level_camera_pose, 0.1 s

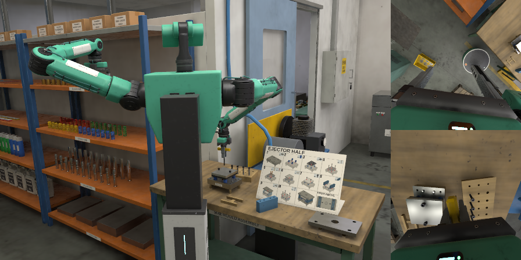R 155 607 1994, 0 100 0, 42 0 91, 15. L -525 131 1786, 0 100 0, 100 0 -10, 110. Base. Camera 773, -1 22 98, 100 4 0
R539652748500600500542500591015 L369533697500600500600500490110 B500500500

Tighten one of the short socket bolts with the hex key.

R537650745500600500502500600000
